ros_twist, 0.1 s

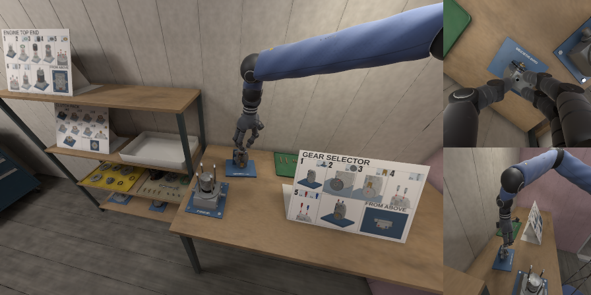R 740 65 1003, -1 1 -100, -71 71 1, 14, tips 0 -19 177, 15 18 178, -15 17 178. Base. Camera 141 21 1451, 76 21 -62, 27 -96 0

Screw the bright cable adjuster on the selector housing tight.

twist: {linear: {x: -0.017, y: 0.004, z: 0.000}, angular: {x: 0.01, y: -0.03, z: 1.93}}
gripper: {position: 0.013}
thumb: {thumb_x: 0.000, thumb_y: 0.000, thumb_z: 0.000}
index: {index_x: 0.000, index_y: 0.000, index_z: 0.000}
middle: {middle_x: 0.000, middle_y: 0.000, middle_z: 0.000}
cmd_vel: {linear: {x: 0.000, y: 0.000}, angular: {z: 0.00}}
